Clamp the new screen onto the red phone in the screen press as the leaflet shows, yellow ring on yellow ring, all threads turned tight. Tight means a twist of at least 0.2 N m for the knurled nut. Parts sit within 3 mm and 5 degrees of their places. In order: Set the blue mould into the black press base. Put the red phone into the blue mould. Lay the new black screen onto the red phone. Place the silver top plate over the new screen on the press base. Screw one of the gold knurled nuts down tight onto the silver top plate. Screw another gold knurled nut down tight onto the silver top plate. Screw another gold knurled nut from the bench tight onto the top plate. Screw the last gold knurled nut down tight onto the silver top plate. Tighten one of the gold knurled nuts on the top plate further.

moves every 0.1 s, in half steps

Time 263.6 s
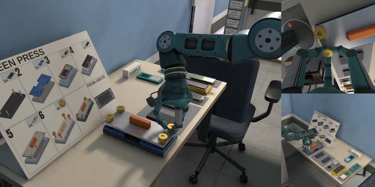C529 R527621421501600500487500599020t500481651i515509651m485508650e576544401

R502496494499568502500i467483474
R502498494499568502500i466483474
R501498496499568502500t500526485i466482474
R497498495499554504500i465482474m529483477
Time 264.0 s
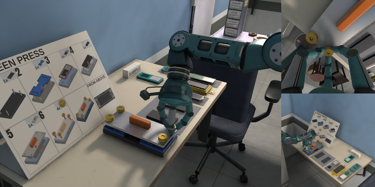C529 R528621420502600500533500594019t500482651i518511652m488507649e584550398

R494496498501538502500i463481473m527484479
R494498500501528502500i462480472
R498502499500492500500i462480471
Ri462480470m530484477
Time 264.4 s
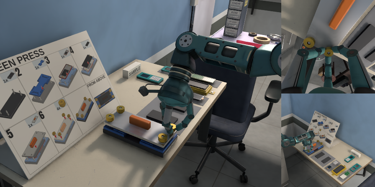C529 R528621420501600500546500589020t500482651i518510652m487508650e587552396

Ri462480470m530484477
Ri462480470m530484477
Ri462481470m530484477
R501500498500504500500i462481469m530485477
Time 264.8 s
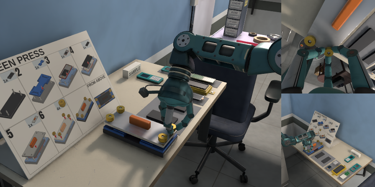C529 R528621420501600500542500591020t500482651i518510652m487508650e586551397

R499500498499510502500i462481469m530485477
R496498499499520502500i462481470m530485478
R496498499499532502500t500524486i462481471m530485477
R496498499499540502500i462481470m530485477
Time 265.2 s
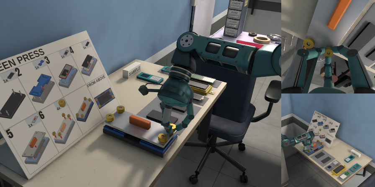C529 R528621420500600500553500585020t500482651i518510652m486508650e588553395

R499498498500546500500i462481470m531485477
R499498498500548500500i462481471m531485477
R496498499501546502500i462482471m530486478
R496498501501546502500i462481471m529487479
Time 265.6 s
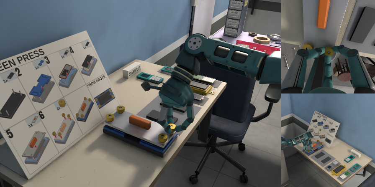C529 R528621420500600499576500565019t500482651i519511652m488507649e593556391

R495498503502546501500i461481470m528488480
R495498503500540500500i461481470m527489480
R495500503499526502500i461480470m528489480
R498500501i460480468m530488478
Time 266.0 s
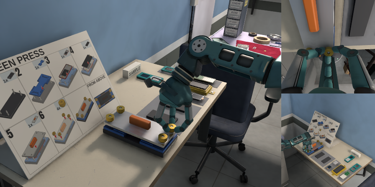C529 R528621420500600499590501543020t500482651i518511652m487508650e596557389

Ri460480468m531488478
Ri461480468m531488478
Rt500515492i473487483m520492488
Rt500503499i495498498m504498499
Rt500499500i501500500m499500500
Rt500499500i501501500
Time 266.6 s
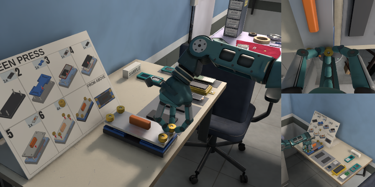C529 R527620420499600499590501543024t500480651i520511652m484509651e596558388

Rt500498500i501501500m499500500
R500500500t500498500i502501500m499500500
R500500500501500498500t500494500i504502500m494503500
Rt500494501i504502500m492505501
hold
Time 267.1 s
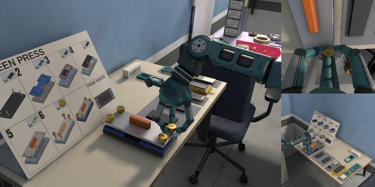C529 R527621420500600500590500543034t500475651i523513653m480512651e596558388

Rt500497501
hold
R500498500
R500490500500498500500
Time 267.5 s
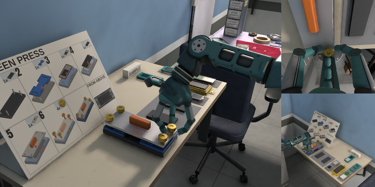C529 R527620420500600500590500543040t500472652i524514653m476514652e596558388

R500470500500492500500
R500460500500474500500
R496468499500440500500
R492482500500412500500
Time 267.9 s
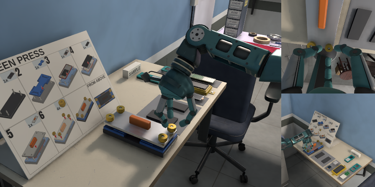C529 R527614420500600500574500567040t500472652i524514653m476514652e594556391

R484490504500400500500
R477494508498396499500
R473496507498394499500
R472494504500392500500
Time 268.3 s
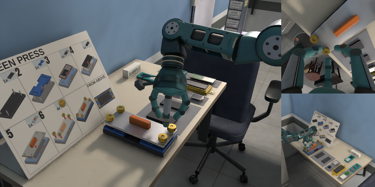C529 R522613421500600500509500600040t500472652i524514653m476514652e579546400

R477494500500392500500
R483496493500392500500
R491498489500394500500
R494498486500394500500
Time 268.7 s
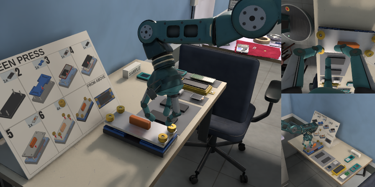C529 R519612420500600500438500578040t500472652i524514653m476514652e564532403

R496498484500394500500
R496498484500392500500
R493498488500392500500
R491500489500392500500
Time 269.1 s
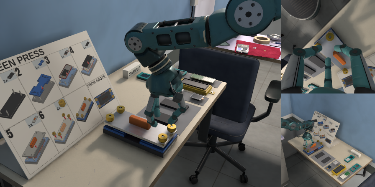C529 R518612417499600500401499513040t500472652i524514653m476514652e558529397

R491500487500394500500
R496502486500394500500
R504500485502394501500
R513500483502392501500
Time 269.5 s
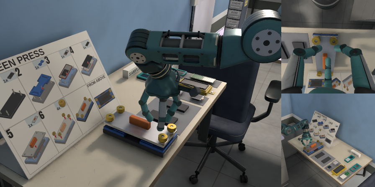C529 R518612415499600499419499441040t500472652i524514653m476514652e564539388

R519500483502392501500
R521500483500394500500
R519500485500394500500
R512502489502392501500
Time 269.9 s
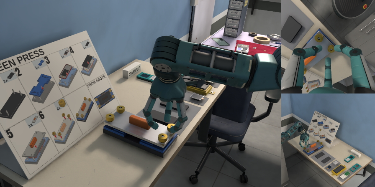C529 R521612411500600499483499402040t500472652i524514653m476514652e580553380

R503502490502392501500
R496502491500394500500
R494500492500396500500
R496502493499400502500
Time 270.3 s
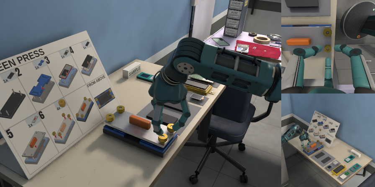C529 R521612409501600500555499416040t500472652i524514653m476514652e592558377

R496502493499412502500
R496510493499432502500
R495528495502460501500
R499540498500484500500
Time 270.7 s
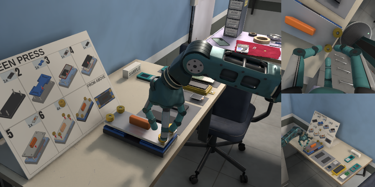C529 R520615408500600500583500444040t500472652i524514653m476514652e597560378

R501538498
R502528501
hold
hold
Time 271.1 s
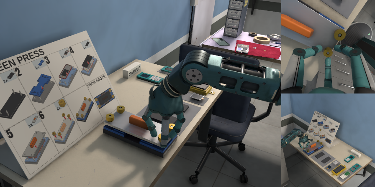C529 R520620408500600499584500446040t500472652i524514653m476514652e597560378

R500500500
hold
Rt500504500i496498500m503498500
R498500499502502501500t500510500i491495500m508495500
R498500501502506501500t500512500i489494500m510494500
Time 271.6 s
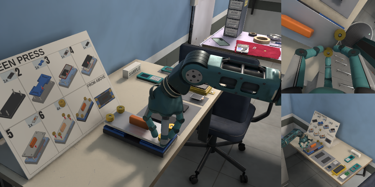C529 R519621408500600500583500445029t500478652i520511653m480512652e597560378

R500500500500514500500t500512500i489494500m510494500
R500500500500534500500t500502498i496497497m503498498
R502500499501568498500t500513492i481489488m516491490
R501502498501596498500t500524484i469482475m528484478
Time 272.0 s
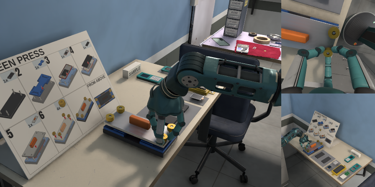C529 R520621408500600500560500420021t500481652i516509652m484509651e595559377

R498500499500614500500t500527484i469482476m529483478
R500498500500622500500t500528482i467481473m531482475
R500496500500624500500t500527483
R498496499500624500500
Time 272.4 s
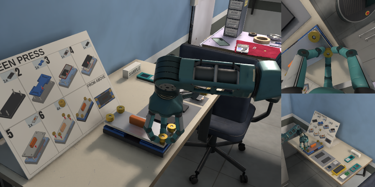C529 R520621408500600500479500402020t500482651i516509651m485509651e582554378

R499496498500624500500
R499496498500624500500
R498496499500624500500
R498496499498622499500
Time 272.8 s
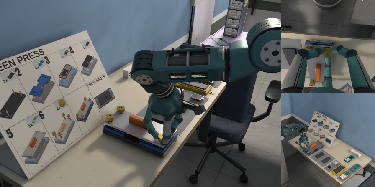C529 R520621408499600501412500453020t500482651i516509651m485509651e566543383

R498496499498602499500
R500496500500582500500
R500496500500570500500
R500496500499566502500t500525485i470482477m528483479
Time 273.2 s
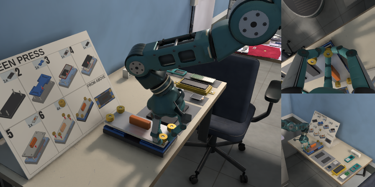C529 R520621408500600501401500510020t500482651i516509651m485509651e557532391

R500496500499566502500t500519490i477485484m521487486
R498496499499566502500i477485484m521487486
R498496499500566500500i477485484m521487486
R498496499498566499500i477485484m522486486
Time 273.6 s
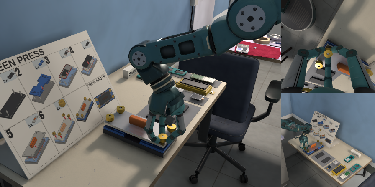C529 R520621408500600501416499554020t500482651i516509652m484509651e558530395

R498496499498566499500t500521489i475484483m523485484
R500496500500566500500t500523486i472483479m526484481
R500496500500566500500t500526484i469481476m530482477
R500498500499566502500t500528483i468480474m531481475
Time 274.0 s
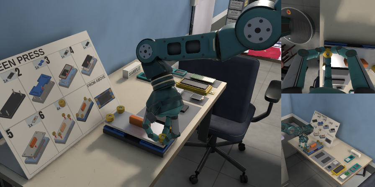C529 R519621408500600500449500586020t500482651i514508651m482510652e564536397

R504498501500568500500t500527483i470481475m533479473
R502498501499568502500t500526484i470481475m533479473
R502498501500568500500i470481475m533479474
R502498501500568500500i469481475m533479474
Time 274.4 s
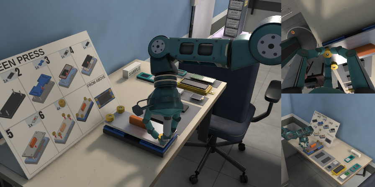C529 R519621408500600500494500600020t500482651i513507650m482511652e573544396

R504500499500568500500i471483477m533479474
R506500500500570500500i472483478m534479474
R504500499500570500500i471483477m534478472
R504500501500568500500i470482476m533479473
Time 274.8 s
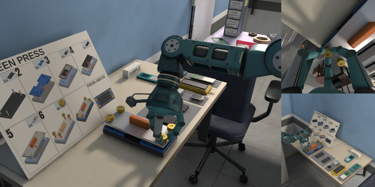C529 R519620409500600500540500591020t500482651i513508650m482510652e581550392

R505500497500568500500i471483477m533478474
R505500495500566500500i472484478m533478473
R503500497500552500500m534478473
R503500497500534500500i470483477m533478473
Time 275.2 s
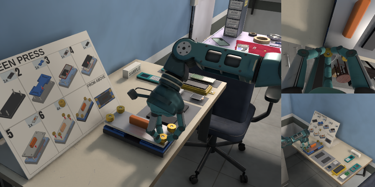C529 R519620408500600500572500569020t500483651i515509651m483510651e589555388

R502502499500526500500i469482476m532478474
R502502499500524500500m532478474
R502500499501524498500m532478474
R504500495501526498500t499526484i471483478m533478474
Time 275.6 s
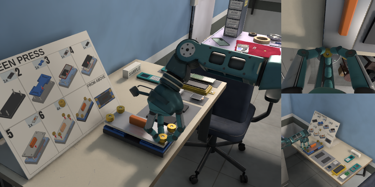C529 R519620409500600500582500557020t500482651i513508650m482510651e591556387

R504502495501542498500t499526484m533478474
R504502495500554500500t499526484i471484478m533477473
R503502497502548501500t499525485i470483477m534477472
R503502497502534501500t499525485i469483476m532478473
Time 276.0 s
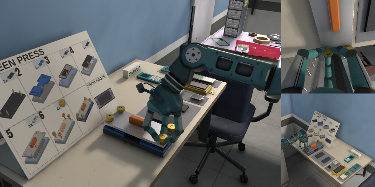C529 R519620408499600500595501531020t500483651i515509651m483510651e595558383

R501502498501526498500t499526485i468482476m532478474
R501502498501524498500t499526485m531478474
R501500498500524500500t499526484i468482475m531478474
R502502501500526500500t499525485i467482475m532478474
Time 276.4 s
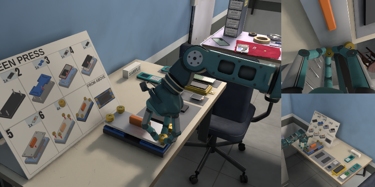C529 R519620408499600500599501513020t500485650i518510652m484509651e596559382

R504502501501526498500t499523485i465481473m532479473
R506502502501524498500t499522486i465481473m532479474
R506502502500524500500t499522486i465481473m532479474
R506502500500524500500t499521487i465481473m532479475
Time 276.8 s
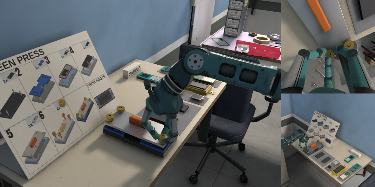C529 R519620409499600500600501497019t500486649i516509651m482510651e597559381

R507502498501524498500t499521487i466482474m533479474
R501498498500500500500t499521487i466482474m533478473
Rt499521488i465482474m533479474
Rt499521488i465482474m534479473
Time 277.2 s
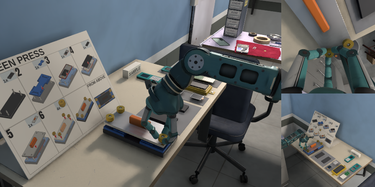C529 R519620409499600500600501496019t500486649i516509651m482510651e597559381

Rt499520488i465483474m534479474
Rt499520487i465483473m534479473
Rt499518489i468484477m531481477
R505500497501496498500t500509496i484492492m516490492
R507502496501490496500t500499500i500500501m500500501
R510502494501460496500t500499500i501500500m499500500
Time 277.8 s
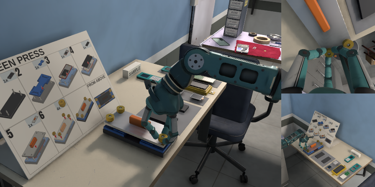C529 R519620409499600500600501498020t500485650i517510652m482511652e597559381

R510504494501420496500t500499499i501501499m499501499
R509504498501390498500t500500499i501500499m498501499
R504504501501378498500t500500499i502501499m497502500
R502500501500400500500m499501501
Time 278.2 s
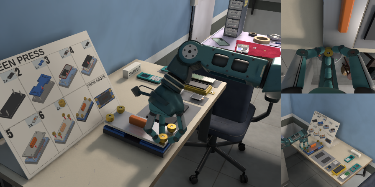C529 R520620408500600501579499562028t500480651i520511652m480512651e591556386

R500500500498448499500
Rt500501499m501500500
hold
R502498501500500500500
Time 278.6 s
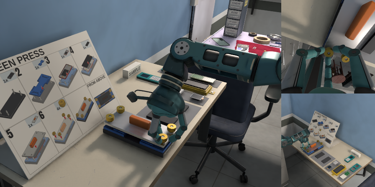C529 R520620408500600500562500578028t500481650i521512651m480512652e588554389

Rt500501499
hold
Rt500502499
hold
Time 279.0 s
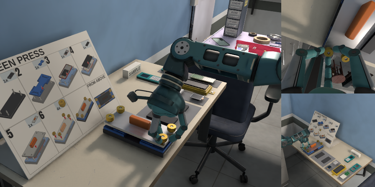C529 R520620408500600500562500578028t500481650i521512651m480512652e588554389

R499500502
hold
Rt500502499
hold
Rt500503499
R499498502t500495502i500500501m501500501
R499498502500502500500t500494503i495497501m506497501
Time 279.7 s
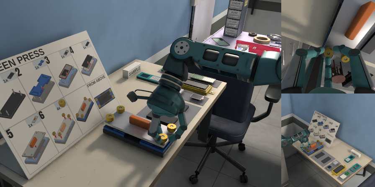C529 R520620408500600500562500578029t500479651i521512652m480512652e587554389

R499500502500504500500i491495501m509495501
R500500500500512500500i490494500m509495500
R501500498500524500500t500508497i493496495m508495495
R501502498500542500500t500518492i481489486m520488485
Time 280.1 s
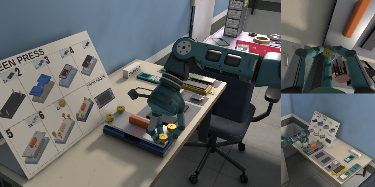C529 R520620409500600500572499570023t500478651i516509653m484509653e589555388

R499502498500556500500t500527485i470483474m532482473
R499500498500564500500t500527485i468481473m533481472
R499498496499566502500i469482476
R497498495501568502500t500527484i472484478m532481474
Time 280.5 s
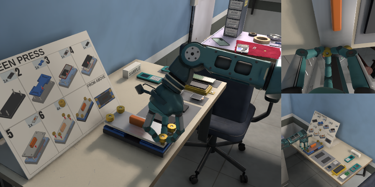C529 R520621409500600500595500532020t500480651i514508650m485509651e594558384

R497498497502568501500i471483478
R497498497500568500500i470483477
R496498501501564502500m530482476
R493498502501544502500i469482476m529484477
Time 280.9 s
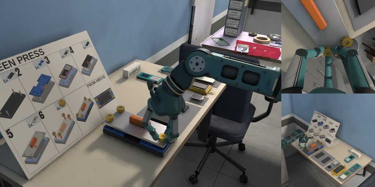C529 R520621408500600500599500489020t500480650i516509651m486508650e598559380

hold
R498498501
R498498501
Rt500520490i475485483m524486484
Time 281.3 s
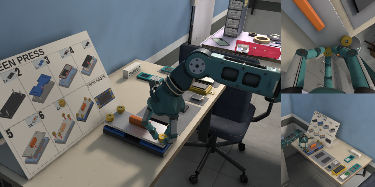C529 R520621408500600500599500485020t500481650i516509651m486508651e598560380

Rt500507497i491495496m509495496
Rt500499500i500500501m500500501
Rt500499500i501500500m499500500
Rt500498499i501501499m499500499
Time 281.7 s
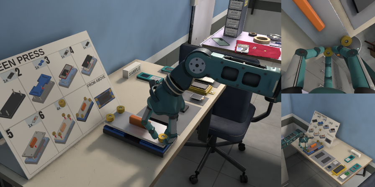C529 R520620408500600500599500485024t500479651i518510652m483510652e598560380

Rt500498500i501501499m499500499
Rt500494500i506503499m495503499
Rt500492501i509505500m490506500
Rt500493502i508504501m490506501
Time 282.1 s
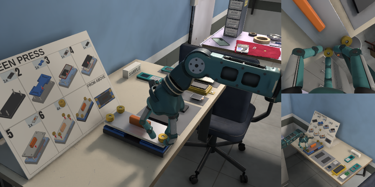C529 R519620408500600500599500485034t500474651i522513651m479512651e598560380

Rm494504501
Rt500498501
hold
R500494500
R502476499
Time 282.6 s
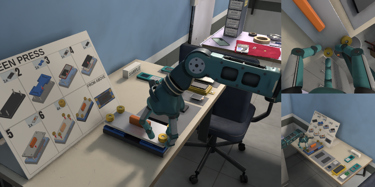C529 R520620408500600500599500485045t500469652i527515652m473516652e598560380

R505456497
R523440492
R544432485
R560434478
